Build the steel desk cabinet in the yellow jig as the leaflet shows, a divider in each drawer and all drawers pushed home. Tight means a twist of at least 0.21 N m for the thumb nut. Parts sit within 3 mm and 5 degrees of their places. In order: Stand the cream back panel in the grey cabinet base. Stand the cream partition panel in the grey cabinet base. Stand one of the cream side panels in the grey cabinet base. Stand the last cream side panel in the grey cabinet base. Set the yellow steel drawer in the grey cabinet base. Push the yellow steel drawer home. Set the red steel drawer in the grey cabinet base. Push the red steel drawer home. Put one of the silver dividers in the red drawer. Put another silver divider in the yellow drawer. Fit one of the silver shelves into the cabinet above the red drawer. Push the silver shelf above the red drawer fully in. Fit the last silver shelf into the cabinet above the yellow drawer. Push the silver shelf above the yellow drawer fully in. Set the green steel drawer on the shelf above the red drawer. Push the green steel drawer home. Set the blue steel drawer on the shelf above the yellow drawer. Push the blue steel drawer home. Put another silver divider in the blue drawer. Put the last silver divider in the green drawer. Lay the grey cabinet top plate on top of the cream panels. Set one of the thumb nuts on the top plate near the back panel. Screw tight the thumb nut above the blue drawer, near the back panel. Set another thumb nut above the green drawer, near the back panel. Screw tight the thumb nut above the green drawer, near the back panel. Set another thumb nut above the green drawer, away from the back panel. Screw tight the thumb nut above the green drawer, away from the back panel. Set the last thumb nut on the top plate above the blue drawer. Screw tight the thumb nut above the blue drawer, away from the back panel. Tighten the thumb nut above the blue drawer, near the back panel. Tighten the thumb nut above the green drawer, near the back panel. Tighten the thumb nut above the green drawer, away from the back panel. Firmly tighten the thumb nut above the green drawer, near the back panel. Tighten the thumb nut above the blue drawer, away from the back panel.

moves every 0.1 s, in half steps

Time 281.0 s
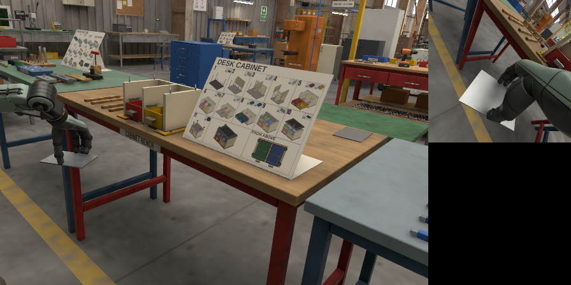C520 R379613508500600501520499598082t519506649i527604650m505608650r484600645e293553460

R500482500e500474500
R500490500e500490500
hold
hold
hold
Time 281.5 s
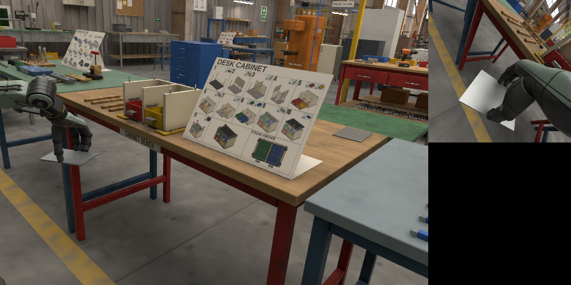C520 R379611508500600501520499598082t519506649i527604650m505608650r484600645e293549460

R500492498498504500500
R500484498498508500500
R502478500500510500500
R502474500498514498500
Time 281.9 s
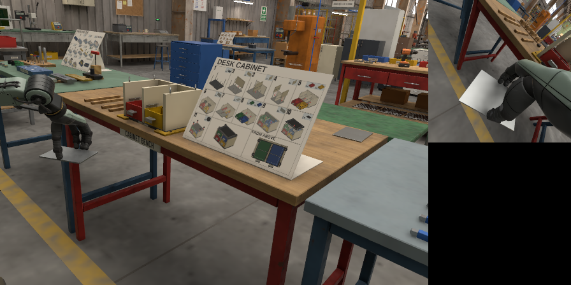C520 R379608508500600500525500597082t519506649i527604650m505608650r484600645e292550460

R504458497496522499500
R505442495494532499500
R509428494494540499500
R507428495494540499500
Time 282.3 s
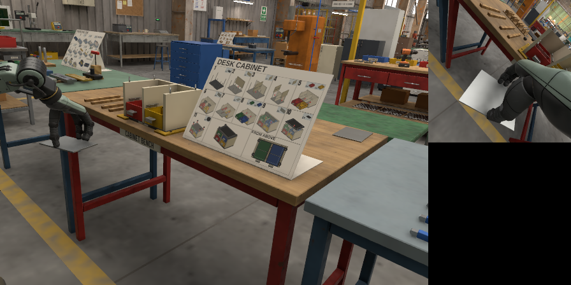C520 R380597507500600496547503588082t519506649i527604650m505608650r484600645e287550460

R504454497496524499500
R502486500500508500500
hold
hold
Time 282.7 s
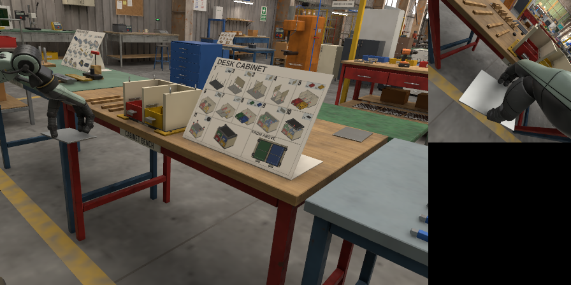C520 R381591506500600495557504582082t519506649i527604650m505608650r484600645e287551460

R500498500
R498488500e500490500
R498474500e500474500
R500460500e500462500
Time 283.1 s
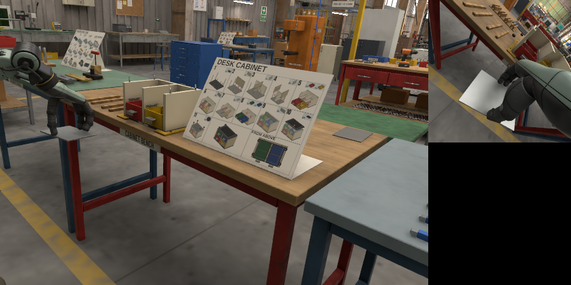C520 R381588506500600495556504582082t519506649i527604650m505608650r484600645e286548460

R500450500e502458502
R500448500e504458501
R500456500e502460500
R500462500e500460500
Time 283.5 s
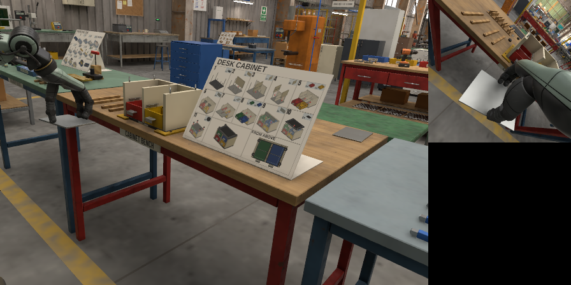C520 R381577506500600495556504582082t519506649i527604650m505608650r484600645e287539460

R500466500e500460500
R500476500e498464500
hold
hold
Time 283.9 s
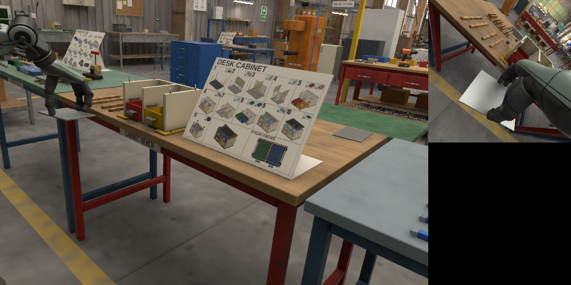C520 R381572506500600495556504582082t519506649i527604650m505608650r484600645e287532460

hold
hold
hold
B502500500
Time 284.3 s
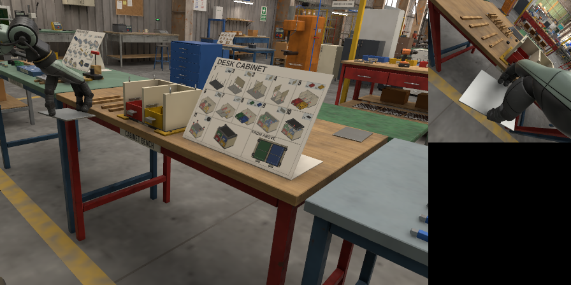C520 R381572506500600495556504582082t519506649i527604650m505608650r484600645e287532460

B510500500
B523500500
B535500500
B544500500
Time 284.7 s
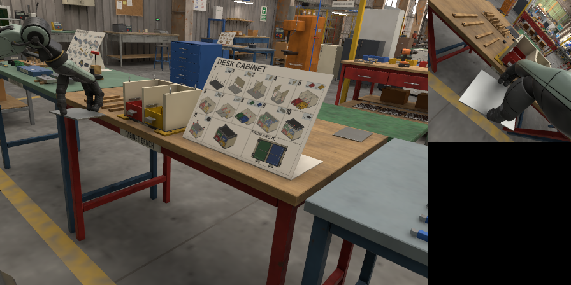C520 R392572509500600495556504582082t519506649i527604650m505608650r484600645e295532462

B550500500
B551500500
B547500499
B540500499
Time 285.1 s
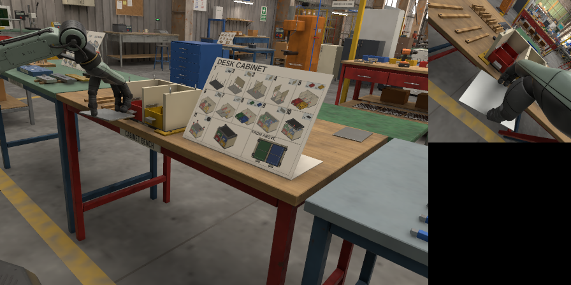C520 R414573513500600495557504582082t519506649i527604650m505608650r484600645e317532467

B530500500
B518500500
hold
hold
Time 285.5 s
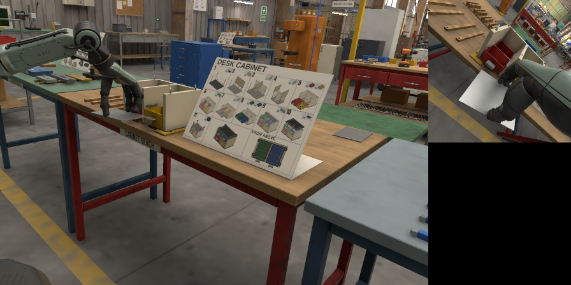C520 R420573515500600495557504582082t519506649i527604650m505608650r484600645e326532469

hold
hold
hold
hold
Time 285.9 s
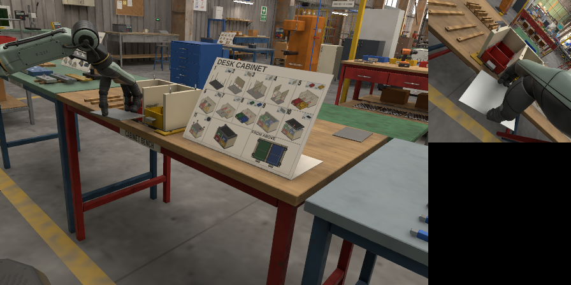C520 R420572515500600495557504582082t519506649i527604650m505608650r484600645e325532469

hold
hold
R500468508502516500500
R503440518504534501500
